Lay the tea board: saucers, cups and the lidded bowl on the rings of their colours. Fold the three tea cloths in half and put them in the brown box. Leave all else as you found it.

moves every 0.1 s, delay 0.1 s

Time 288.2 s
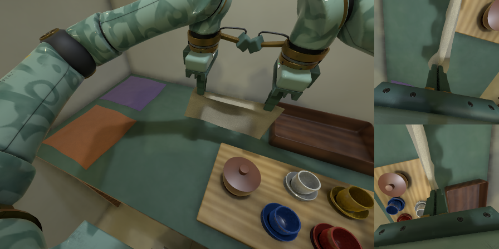C548 R555560322504599512537487592002e600526266 L512561340504599512462513408003e440529328 E522547

R518500495 L518499495501500499500e516501500
R513499497500500499500 L513499496e510498499
R507499498 L506499497
hold
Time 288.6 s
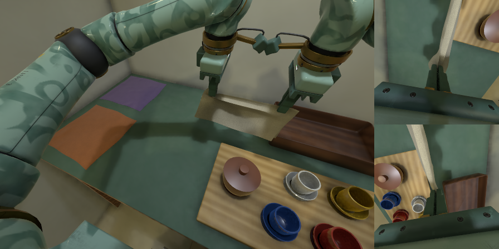C548 R562560321505599513537487592002e605526262 L519561338505599513463514408003e447528327 E522547

hold
hold
hold
hold
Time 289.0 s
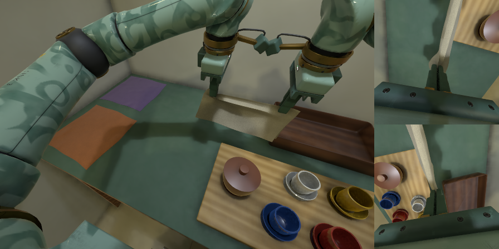C548 R562560321505599513537486592002e606526262 L519561338505599513463514408003e448528327 E522547

R499499499
R499499499
hold
hold
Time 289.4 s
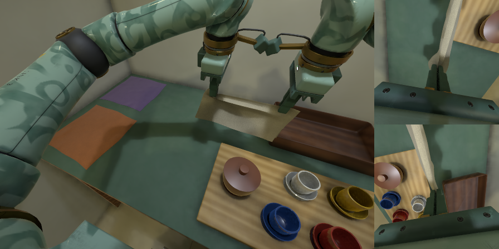C548 R562560321505599513537486592002e606525262 L519561338505599513463514408003e448528327 E522547

B500498500
B500491500
B501481500
R502499498501500501500 B501469500
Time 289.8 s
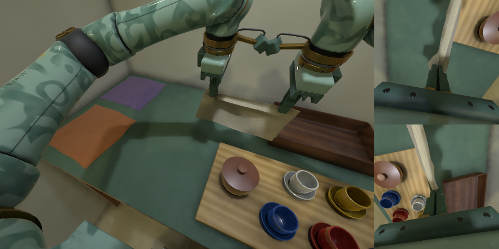C548 R562560321505599512537486592002e606525262 L519561338505599513463514408003e448528328 E522547

R502500499 B501459500
L501499499 B501450501
L500499499 B502443501
B502438500
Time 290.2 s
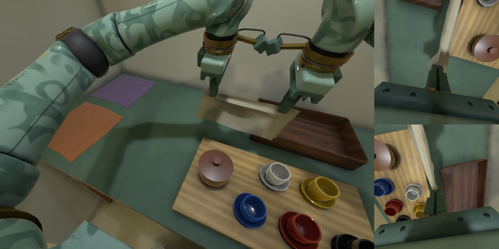C548 R562560321504599513537486592002e606526262 L519561338505599513463514408003e448528328 E522547

B502435500
B501434500
B501435500
B502439500
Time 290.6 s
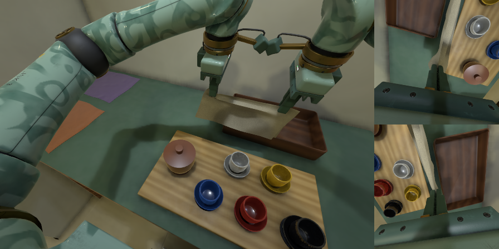C548 R562560321504599513537486592002e606526262 L519561338505599513463514408003e448528327 E522547

B502444501
B501452501
B501461500
R498498499500500499500 B501472500
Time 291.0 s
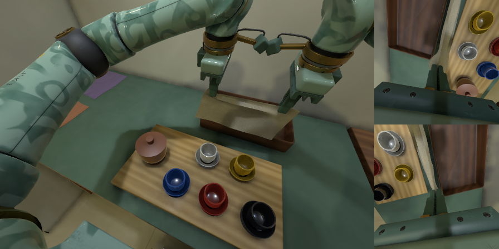C548 R562560321504599513537486592002e604526262 L519561338505599513463514408003e445528328 E522547

B500483500
hold
hold
hold
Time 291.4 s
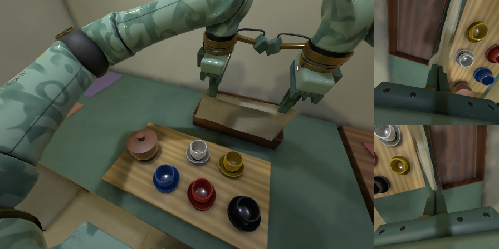C548 R562560321505599513537486592002e606526262 L519561338505599513463514408003e447528328 E522547

hold
hold
hold
hold
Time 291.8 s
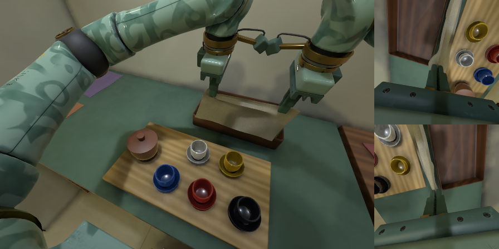C548 R562560321505599513537486592002e606526262 L519561338505599513463514408003e448528328 E522547

hold
hold
hold
hold
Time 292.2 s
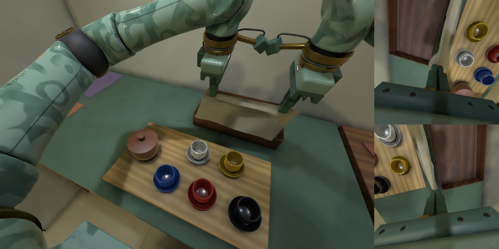C548 R562560321505599513537486592002e606526262 L519561338505599513463514408003e448528328 E522547

hold
hold
hold
hold
